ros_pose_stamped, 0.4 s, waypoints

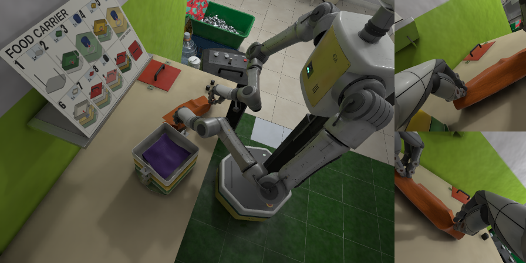R 469 -122 890, 30 -17 -94, 82 -45 34, 0, tips 17 39 135, 25 54 136, 7 54 136, -11 52 131. L 617 30 890, 25 -24 -94, -68 65 -35, 0, tips 17 -44 135, 25 -52 135, 7 -54 137, -11 -51 131. Base. Camera 618 697 1817, -8 -55 -83, -99 -7 14
right_pose: {position: {x: 0.4692, y: -0.1222, z: 0.8903}, orientation: {x: 0.848, y: 0.501, z: 0.088, w: 0.149}}
right_gripper: {position: 0.0000}
right_thumb: {thumb_x: 0.0165, thumb_y: 0.0389, thumb_z: 0.1351}
right_index: {index_x: 0.0252, index_y: 0.0538, index_z: 0.1355}
right_middle: {middle_x: 0.0067, middle_y: 0.0541, middle_z: 0.1361}
right_ring: {ring_x: -0.0111, ring_y: 0.0517, ring_z: 0.1315}
left_pose: {position: {x: 0.6169, y: 0.0302, z: 0.8903}, orientation: {x: -0.388, y: 0.905, z: -0.163, w: 0.068}}
left_gripper: {position: 0.0000}
left_thumb: {thumb_x: 0.0174, thumb_y: -0.0439, thumb_z: 0.1349}
left_index: {index_x: 0.0252, index_y: -0.0520, index_z: 0.1349}
left_middle: {middle_x: 0.0067, middle_y: -0.0543, middle_z: 0.1367}
left_ring: {ring_x: -0.0112, ring_y: -0.0513, ring_z: 0.1309}
base: {forward: 0.0000, left: 0.0000, turn_left: 0.000}

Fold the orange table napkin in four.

right_pose: {position: {x: 0.4432, y: -0.0986, z: 0.8539}, orientation: {x: 0.848, y: 0.501, z: 0.088, w: 0.149}}
right_thumb: {thumb_x: 0.0185, thumb_y: 0.0598, thumb_z: 0.1281}
right_index: {index_x: 0.0221, index_y: 0.0421, index_z: 0.1317}
right_middle: {middle_x: 0.0061, middle_y: 0.0477, middle_z: 0.1329}
left_pose: {position: {x: 0.5909, y: 0.0543, z: 0.8537}, orientation: {x: -0.388, y: 0.905, z: -0.162, w: 0.067}}
left_thumb: {thumb_x: 0.0194, thumb_y: -0.0628, thumb_z: 0.1278}
left_index: {index_x: 0.0225, index_y: -0.0436, index_z: 0.1312}
left_middle: {middle_x: 0.0059, middle_y: -0.0459, middle_z: 0.1324}
left_ring: {ring_x: -0.0112, ring_y: -0.0511, ring_z: 0.1309}
base: {forward: 0.0001, left: 0.0001, turn_left: 0.000}
